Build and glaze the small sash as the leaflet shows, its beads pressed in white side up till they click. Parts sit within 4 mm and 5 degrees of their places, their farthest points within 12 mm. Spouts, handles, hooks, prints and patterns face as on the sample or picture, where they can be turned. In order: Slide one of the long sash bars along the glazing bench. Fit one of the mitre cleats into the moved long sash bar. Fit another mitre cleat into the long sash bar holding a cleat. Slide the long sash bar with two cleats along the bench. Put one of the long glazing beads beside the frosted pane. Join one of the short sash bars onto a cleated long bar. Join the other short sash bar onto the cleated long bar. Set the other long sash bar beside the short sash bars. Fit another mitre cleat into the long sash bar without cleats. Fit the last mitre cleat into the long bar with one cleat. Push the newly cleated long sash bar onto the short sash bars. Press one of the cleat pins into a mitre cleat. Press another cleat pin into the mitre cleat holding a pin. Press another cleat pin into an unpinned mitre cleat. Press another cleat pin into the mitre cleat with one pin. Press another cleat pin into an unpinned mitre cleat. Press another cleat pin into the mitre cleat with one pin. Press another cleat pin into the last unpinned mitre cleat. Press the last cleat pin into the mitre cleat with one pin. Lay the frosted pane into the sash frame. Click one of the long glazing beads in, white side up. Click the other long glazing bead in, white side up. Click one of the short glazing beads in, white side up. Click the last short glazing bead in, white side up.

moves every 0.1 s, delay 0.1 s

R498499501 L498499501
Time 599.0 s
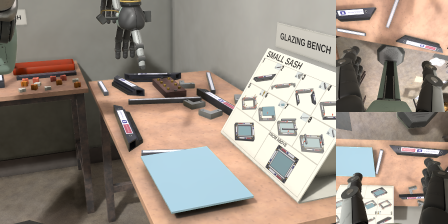C521 R473566534501600500461500592126t500425645i523574647m500574647r477574647e420478481 L449555625500600500539500408126t500576645i523426647m500426647r477426647e382474664

R498497501 L498497501
R498491500e502492502 L499492501e502493499
R499484500e502484501 L499485500e502485499
R499478500e502479502 L498478500e501480499
R498474501e500478503 L498474501e500478497
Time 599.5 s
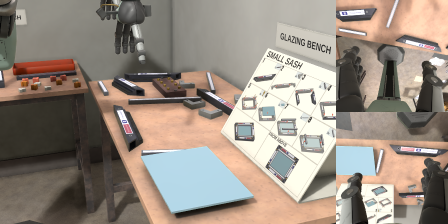C521 R473560534500600500461500592126t500425645i523574647m500574647r477574647e420472481 L449549625499600500539500408126t500576645i523426647m500426647r477426647e382468664

R498474501e500478503 L498474501e500479497
R498477501e501479502 L498477500e501480498
R499480500e502480501 L498480500e502481500
R499479500e502479502 L499479501e502480499
R499479500e502479502 L499480501e502480500
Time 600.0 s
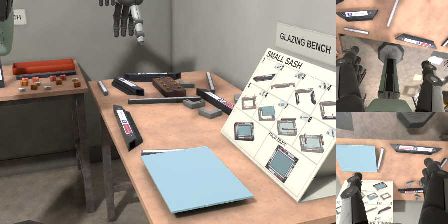C521 R473548534500600500461500592126t500425645i523574647m500574647r477574647e419463481 L448537625500600500539500408126t500576645i523426647m500426647r477426647e382459663

R498478501e502479502 L498479500e502480499
R498478501e502480502 L498479500e501480499
R498479501e502480501 L498480501e501481499
R498484500e504482501 L498485501e503483501
R499491500e504488501 L498491501e504489502
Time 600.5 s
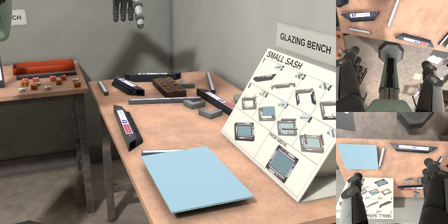C521 R473537534501600500461500592126t500425645i523574647m500574647r477574647e419451481 L449526625500600500539500408126t500576645i523426647m500426647r477426647e382447663

hold
hold
hold
hold
hold
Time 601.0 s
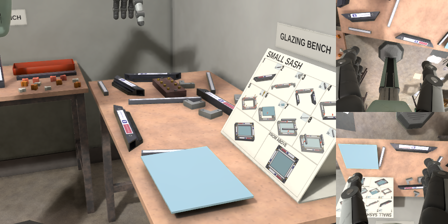C521 R474536534500600500461500592126t500425645i523574647m500574647r477574647e420448481 L449525625499600500539500408126t500576645i523426647m500426647r477426647e382445664

hold
R499499499
R500500496501501499500
R500500492502501499500
R500501489503502499500
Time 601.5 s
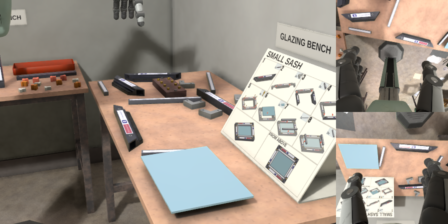C521 R474536532501600501462499592126t500425645i523574647m500574647r477574647e420449480 L449525625499600500539500408126t500576645i523426647m500426647r477426647e382444664

R501502486503502499500e493506487
R501503484504502498500e492507486
R500505483505502498500e491511482
R500508482506502499500e491515480
R500511482506502499500e492518479
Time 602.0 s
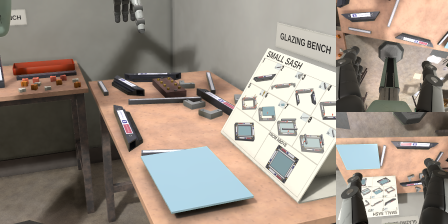C521 R475539524504600509465493593126t500425645i523574647m500574647r477574647e415454471 L448525625500600500539500408126t500576645i523426647m500426647r477426647e382444664

R499514484507502499500e492522477
R497517486508501499500e492526477
R496521490508500499500e493530477
R496524495509499499500
R495526501509498499500
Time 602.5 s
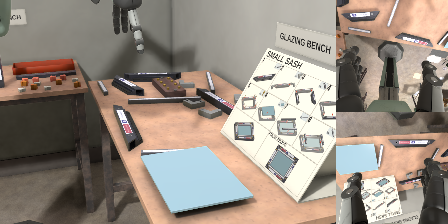C521 R475549516505597524467479592126t500425645i523574647m500574647r477574647e410467457 L448525625499600500539500408126t500576645i523426647m500426647r477426647e382444664

R494529507509496499500e500538483
R493531515510494499500e504543486
R492532522511493500500e508545490
R492532529510492500500e513547494
R491533536509490499500e518549499
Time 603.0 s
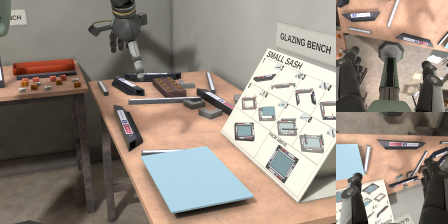C521 R472566523502590543458462582126t500425645i523574647m500574647r477574647e410489449 L448525625499600500539500408126t500576645i523426647m500426647r477426647e382445664

R490534541508488499500e523546505
R489534545507487499500
R487533545505486499500e529539516 Le502501498
R486532545504485499500e532534521
R485530546502483498500e534528526
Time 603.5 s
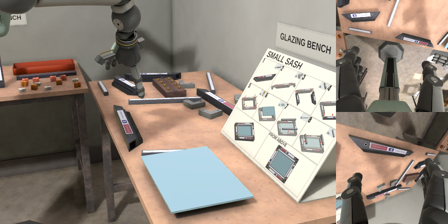C521 R467586547491584553439453564126t500425645i523574647m500574647r477574647e422513452 L449525625499600500539500408126t500576645i523426647m500426647r477426647e382444664

R482530544500482497500e533524529
R481528542499482496500e533518532
R481526537497481495500e533513535
R482524532496480494500e532506536
R484521527495481493500e529501536
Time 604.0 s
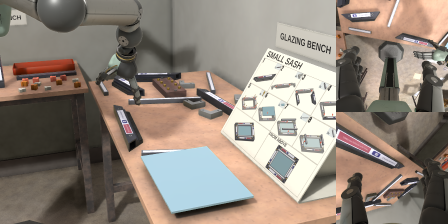C521 R458602569479586546418458539126t500425645i523574647m500574647r477574647e440524469 L449525625499600500539500408126t500576645i523426647m500426647r477426647e382444665

R487520522494481492500e527498537
R489519516493481491500e525493537
R493517510493482491500e522489535
R497514506492483490500e519488534
R501512502492484490500e517485534
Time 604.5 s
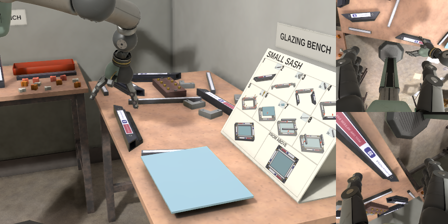C521 R453613578479594528404475511126t500425645i523574647m500574647r477574647e455522488 L449525625499600500539500408126t500576645i523426647m500426647r477426647e382444664

R504511499492485491500e514482530
R507509497492486491500e512484530
R508506496493488491500e509486526
R509504494493490492500e507487523
R509503494494491493500e505486518
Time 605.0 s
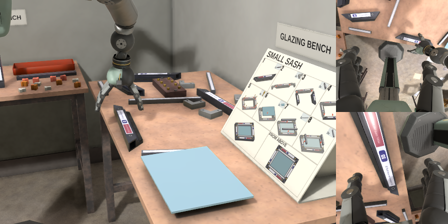C521 R457618576491599510401492488126t500425645i523574647m500574647r477574647e462514504 L449525625499600500539500408126t500576645i523426647m500426647r477426647e382444664

R509501494495492494500e505488517
R508500495495494495500e504491514
R506500496496496496500e503494510
R503499498498497497500e501498506
hold
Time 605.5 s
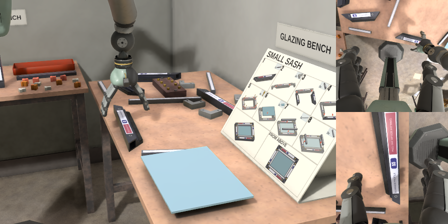C521 R462619573499600500403499476126t500425645i523574647m500574647r477574647e464508512 L449525625499600500539500408126t500576645i523426647m500426647r477426647e382444664

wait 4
R498499501
hold
R498499500
R498499500
hold
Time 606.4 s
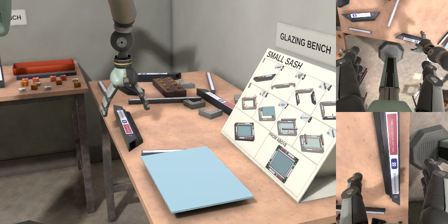C521 R462619573500600500403500476126t500425645i523574647m500574647r477574647e464508512 L449525625500600500539500408126t500576645i523426647m500426647r477426647e382444664

R499500500t500501500i500499500m500499500r500499500 L499501500t500498500i500502500m500502500r500502500
R499505500500500501500t500505500i500495500m500495500r500495500 L499509500t500495500i500505500m500505500r500505500e502502500
R499511500t500508500i500492500m500492500r500492500 L499520501t500492500i500508500m500508500r500508500e505506503
R499512501499500501500t500510500i500490500m500490500r500490500 L498535501t500490500i500510500m500510500r500510500
R499508501t500510500i500490500m500490500r500490500 L499546501t500490500i500510500m500510500r500510500
R499504501t500508500i500490500m500490500r500490500 L499550502t500492500i500510500m500510500r500510500
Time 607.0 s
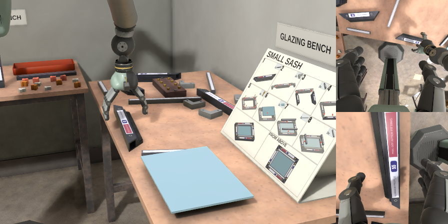C521 R462623573499600500403498476115t500432646i523565647m500565647r477565647e464510513 L449534625499600500539500408115t500568645i523435647m500435647r477435647e385447666

Rt500507499i500489499m500489499r500489499 L499551501t500493500i500511500m500511500r500511500
Rt500506499i500489499m500489499r500489499 L498552500t500494500i500511500m500511500r500511500
Rt500506500i500489500m500489500r500489500 L498551500t500493500i500511500m500511500r500511500
Rt500507499i500494500m500494500r500494500 L499552500t500493500i500511500m500511500r500511500
Rt500508499i500494500m500494500r500494500 L499551501t500492499i500511500m500511500r500511500e518527499
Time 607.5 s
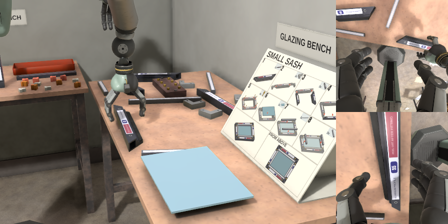C521 R462624573498600499403498476088t500443645i523549646m500549646r477549646e464511514 L449563625499600500539500408088t500557646i523451647m500451647r477451647e395462671

Rt500510500i500495500m500495500r500495500 L499551501t500491499i500512500m500512500r500512500
Rt500506500i500499500m500499500r500499500 L499551501t500490500i500512500m500512500r500512500
Rt500505500i500496500m500496500r500496500 L499551501t500490500i500512500m500512500r500512500
Rt500499500i500499500m500499500r500499500 L499550500t500490500i500505500m500505500r500505500
Rt500502500 L499550500t500490500i500505500m500505500r500505500
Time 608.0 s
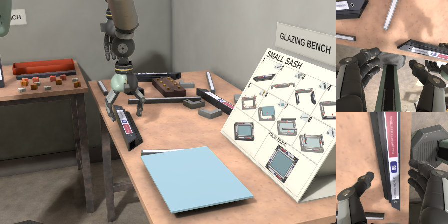C521 R462624573498600499403498476073t500452645i523543646m500543646r477543646e464511514 L449591625499600499539500408059t500545645i523468647m500468647r477468647e404478671

Rt500501500i500499500m500499500r500499500 L499548501t500489500i500504500m500504500r500504500
Rt500511500i500495500m500495500r500495500 L498541501t500489500
Rt500501500i500500501m500500501r500500501 L498533501t500497499i500503499m500503499r500503499
Rt500502500i500501500m500501500r500501500 L499522500t500490497i500506498m500506498r500506498
Rt500499500 L499513500t500497500i500501500m500501500r500501500
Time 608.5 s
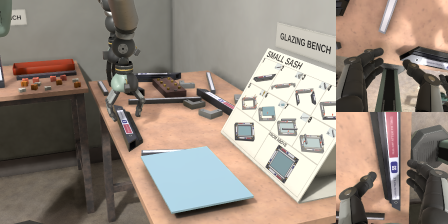C521 R462624573498600499403498476065t500458645i523540647m500540647r477540647e464511514 L449616625499600499539500408040t500532645i523474647m500474647r477474647e410495669

L499505500t500499500
Lt500493499i500502500m500502500r500502500
Lt500499500i500498500m500498500r500498500
Lt500499501
hold
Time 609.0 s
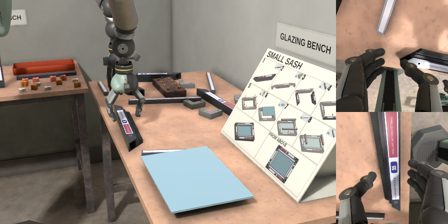C521 R462624573498600499403498476067t500457645i523542647m500542647r477542647e464511514 L449619625500600499539500408031t500526644i523477646m500477646r477477646e411497668

hold
L498499501
L498498501
L498498501
hold
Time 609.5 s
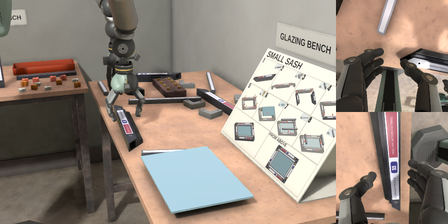C521 R462624573498600499403498476067t500457645i523542647m500542647r477542647e464511514 L449619625500600499539499408035t500527645i523474646m500474646r477474646e411497669

hold
R501505500500501501500
R504512500500502501500
R503517499500502500500e501507509
R500518500t500502500i500498500m500498500r500498500e501509508 Le502498495
R499514500t500503500
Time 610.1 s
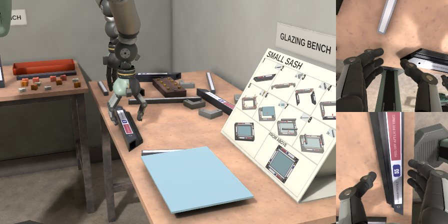C521 R463629573497600499403497478067t500457645i523542646m500542646r477542647e464513515 L448619625500600499539500408035t500527645i523474646m500474646r477474646e411497669

R498508500t500501500i500499500m500499500r500499500
R498504500t500504500i500496500m500496500r500496500
R499502501t500505500i500495500m500495500r500495500
R499501500i500495500m500495500r500495500
R499501500t500505500i500495500m500495500r500495500
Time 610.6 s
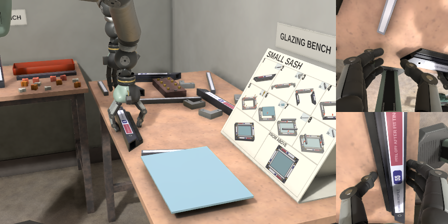C521 R464634573498600499403498478059t500460645i523537647m500537647r477537647e464516516 L448619625500600499539500408035t500527645i523474646m500474646r477474646e411496668

Rt500505500i500495500m500495500r500495500
R498500500t500505500i500495500m500495500r500495500
Rt500505500i500495500m500495500r500495500
Rt500501500i500495500m500499500r500499500
Rt500510498i500496499m500496499r500496499
Rt500521495i500491498m500491498r500491498
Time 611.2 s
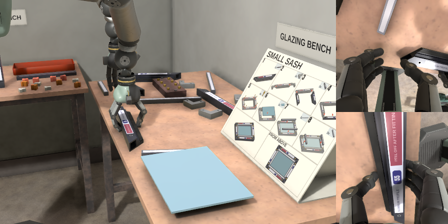C521 R464634573498600500403498478051t500463645i523531647m500531646r477531647e464516516 L448619625500600499539500408035t500527645i523474646m500474646r477474646e411496668

Rt500530492i500487497m500486497r500486497 L499499501
R498498500t500528492 L502499506e499507505
R499496501499499500500t500528492i500485497m500485497r500485497 L506500513e497512511
R503491508500494500500 L509500518e497508509
R508488517500488500500 L510499520500500499500e498503505
R513492526501481500500 L508499515e499502503
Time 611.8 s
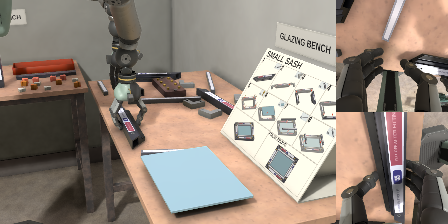C521 R465632575498600499404498472049t500464645i523531647m500531647r477531647e464516517 L452619631500600499539500408035t500527645i523474646m500474646r477474646e410499671

R516497530501477500500 L504499510e500504501
R511504521500484500500
R504508510500493500500 L499499501
R500506501501498500500
R499501499 L499499499
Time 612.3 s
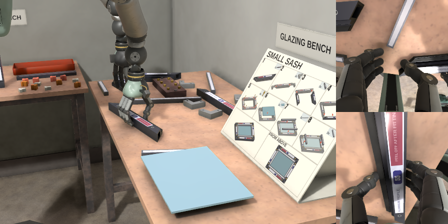C521 R471634586497600499415497447049t500464645i523531647m500531647r477531647e465515529 L454619635500600499539499408035t500527645i523474646m500474646r477474646e409499673

hold
hold
hold
hold
R499500500t500514497i500492498m500492498r500492498
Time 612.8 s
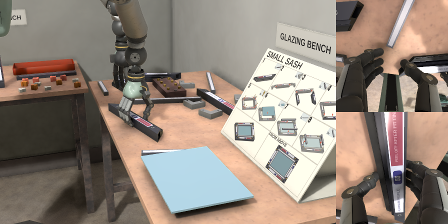C521 R471634585498600500415498447050t500464645i523531647m500531647r477531647e465515529 L454619635500600499539499408035t500527645i523474646m500474646r477474646e409499673

Rt500499500i500499500m500499500r500499500
R499499500i500501500m500501500r500501500
R499497500 L499499500501499500500
R499488500t500501500i500501500m500501500r500501500 L501500499501492500500
R498478499t500500499i500501500m500501500r500501500 L503500498500484500500
R493469499500499499500t500497500i500504500m500504500r500504500 L504501497499475500500
R485466498t500499500 L506501496500468499500
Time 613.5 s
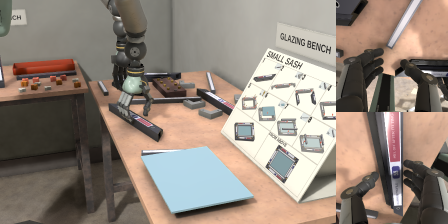C521 R470628585498600500415498447053t500462644i523532647m500533647r477533647e465512527 L455620634500600500554500416035t500527645i523474646m500474646r477474646e410500672

R470475496499498500500t500496501i500506500m500506500r500506500 L507501495500464499500
R457488493499497500500t500495500i500507500m500507500r500507500e500493497 L508501495500463500500
R450496492500497500500t500496500 L508502496500462500500
R448498492500497500500 L508502495500462499500
R445499491499496501500 L508502495500462499500
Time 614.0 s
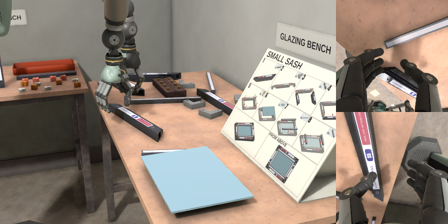C521 R450619582499600500418499443066t500457645i523541647m500541647r477541647e465506523 L460621631500600500596500471035t500527645i523474646m500474646r477474646e410508672

R447499492499496501500e501505514 L508502495500463500500
R452501493500497500500e500506516 L508502495500463500500
R462504494500498500500e499510515 L507502496500465499500
R475507496e500511510 L505501497500471499500
R486508498500499501500e499508506 L504500497500478500500
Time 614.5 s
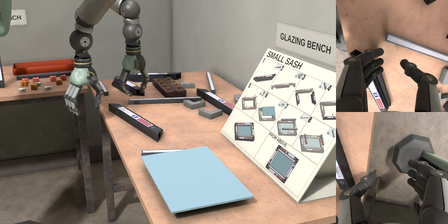C521 R426621578499600499421498439067t500457645i523541647m500541647r477542647e465510530 L465622629500600500593500538035t500527645i523474646m500474646r477474646e411516668

R494506499500499500500e499505504 L503500497500483500500
L502501498500487500500
L500500500500493500500
hold
L499499500
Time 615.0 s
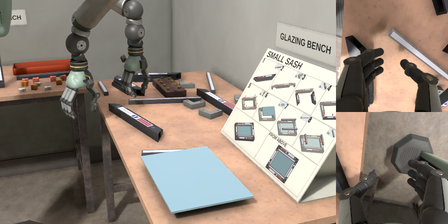C521 R424623578498600499421498438067t500457645i523541647m500541647r477542647e465513532 L467623628500600500581500559035t500527645i523474646m500474646r477474646e412519666

L499499500
hold
hold
hold
R500499500
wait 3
B502500499
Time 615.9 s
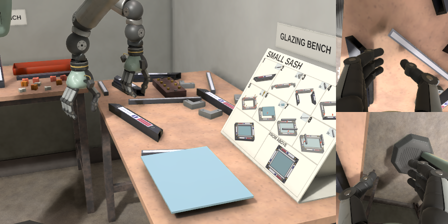C521 R424623578498600499421498438067t500457645i523541647m500541647r477542647e465513532 L467623628500600500581500559035t500527645i523474646m500474646r477474646e412519666

B509500497
B520500494
B530500491
B538499488
R501501501 B544499487
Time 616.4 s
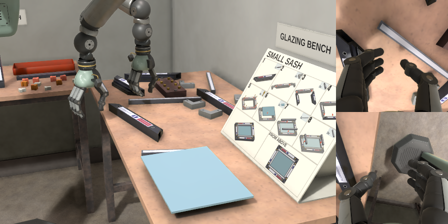C521 R433623580499600499420498440067t500457645i523541647m500541647r477542647e471513532 L476623629500600500582500557035t500527645i523474646m500474646r477474646e421519668

B548499485
B549499485
B547499485
B545499486
B540499487
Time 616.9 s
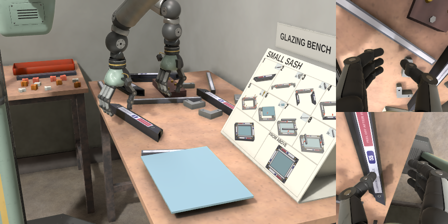C521 R458623584498600499417498444067t500457645i523541647m500541647r477542647e492513535 L504623631500600500585500552035t500527645i523474646m500474646r477474646e449519673

B533499490
B525500492
B515500495
B506500498
hold
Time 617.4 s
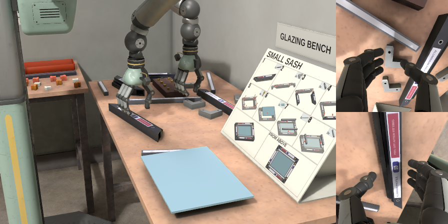C521 R471623586498600499415498447067t500457645i523541647m500541647r477542647e506513535 L519623631500600500587500550035t500527645i523474646m500474646r477474646e468519675

hold
hold
hold
hold
hold
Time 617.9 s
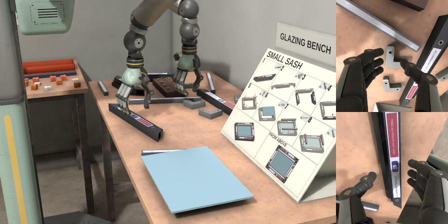C521 R471623586498600499415498447067t500457645i523541647m500541647r477542647e506513535 L518623631500600500587500550035t500527645i523474646m500474646r477474646e468519675

hold
L498500500
L497507499
L495515498
L495520499
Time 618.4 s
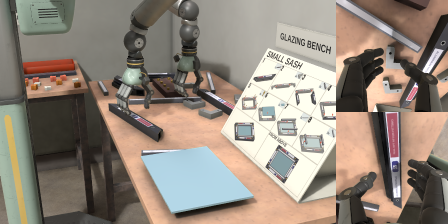C521 R471623586498600499415498447067t500457645i523541647m500541647r477542647e506513535 L518625630500600500587500550035t500527645i523474646m500474646r477474646e468520674

L496522499
L497518499
L498511500500499500500t500498500i500501500m500501500r500501500
L499505500t500494500i500505500m500505500r500505500
L499502500
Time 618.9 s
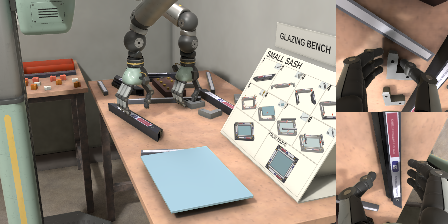C521 R471623586498600499415498447067t500457645i523541647m500541647r477542647e506513535 L517635630499600500586501550034t500526645i523475646m500475646r477475646e468526672

Lt500494500i500504500m500504500r500504500
Lt500494500i500504500m500504500r500504500
L499500500t500494500i500504500m500504500r500504500
Lt500494500i500504500m500504500r500504500
L498500500t500497500i500504500m500504500r500504500
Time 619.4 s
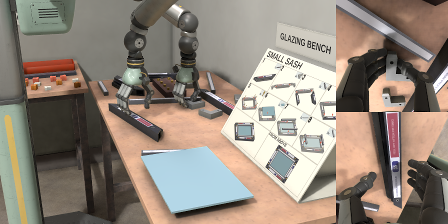C521 R471623586498600499415498447067t500457645i523541647m500541647r477542647e506513535 L517635630499600500586500550019t500518645i523481646m500481646r477481646e468527671

Lt500500499i500504500m500499500r500500501
Lt500498499i500499500m500501500r500501500
L499500501t500489496i500503499m500504499r500504499
Lt500482493i500507497m500509497r500508497
L499497500t500478490i500511496m500512496r500511496
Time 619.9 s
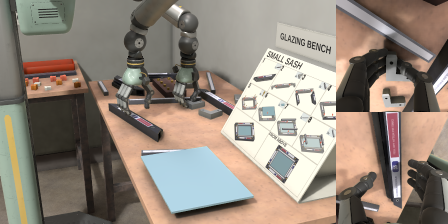C521 R471623586498600499415498447067t500457645i523541647m500541647r477542647e506513535 L517635630499600500586500550017t500516645i523483647m500481647r477482647e468527671

L498494500r500511496
L499485500m500512496
L498475501500501500500
L492467502500504500500
L483466503500509500500
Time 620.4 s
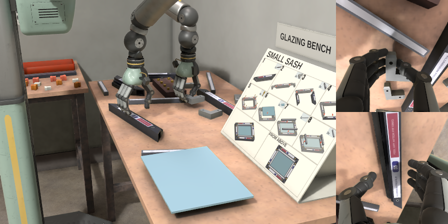C521 R471623586498600499415498447067t500457645i523541647m500541647r477542647e506513535 L516628630499600500587501549016t500515645i523483646m500482647r477483647e468523673

L468478505500518500500
L454491506500526500500
L447498508500531500500e490490528
L445501508500533501500e489491526
L443501508500533501500e488493525
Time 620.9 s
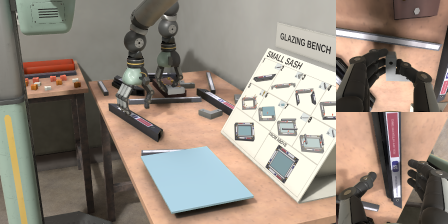C521 R471623586498600499415498447067t500457645i523541647m500541647r477542647e506513535 L495620633500600501600500507016t500515645i523483646m500482647r477483647e464515688

L444502507500533501500e489496521
L444502507500533500500e490496518
L443502507500533501500e491498515
L444501507500533501500e492499512
L446501507500532501500e493501511
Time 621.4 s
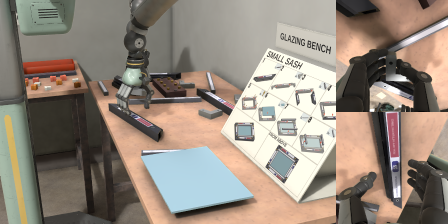C521 R471623586498600499415498447067t500457645i523541647m500541647r477542647e506513535 L462621637500600500581500442016t500515645i523483646m500482647r477483647e457512701

L452501506500528501500e495502508
L461501505500523500500
L473501503500516500500
L483500502500509501500
L492500501500504501500
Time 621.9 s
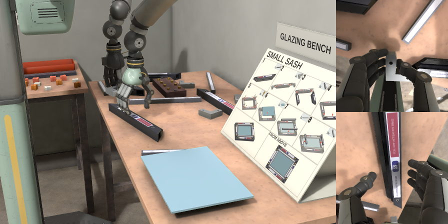C521 R471623586498600499415498447067t500457645i523541647m500541647r477542647e506513535 L444622640501600500555500416016t500515645i523483646m500482647r477483647e456514703

hold
hold
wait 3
L499499499
hold
L499499499
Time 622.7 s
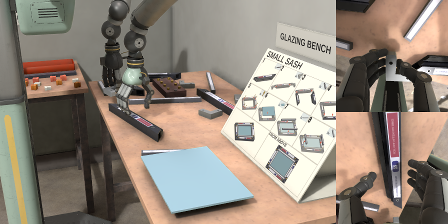C521 R471623586498600499415498447067t500457645i523541647m500541647r477542647e506513535 L443622640500600500553500415016t500515645i523483646m500482647r477483647e456514703

hold
hold
R500507500 L496505498500501500500t500479490i500513495m500514495r500513495
R500515501499500499500 L493510497t500477489i500514495m500515494r500514495
R500520500 L493512498500501500500t500476488m500516494
R499521500t500502500i500499500m500498500r500498500 L494512498
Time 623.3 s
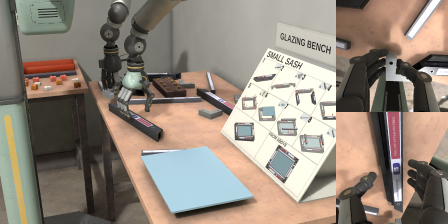C521 R471627586499600498415498447067t500457645i523541647m500541647r477542647e506515536 L441625639500600500552500415015t500515645i523484646m500482646r477483647e456516702

R499516500t500504500i500498500 L496511499m500515494
R499510500t500502500i500499500m500499500r500499500 L498510499
R499505499t500504500i500496500m500496500r500496500 L499510499
R498503499t500505500i500495500m500495500r500495500 L499510499
R499501500i500495500m500495500r500495500 L500509500
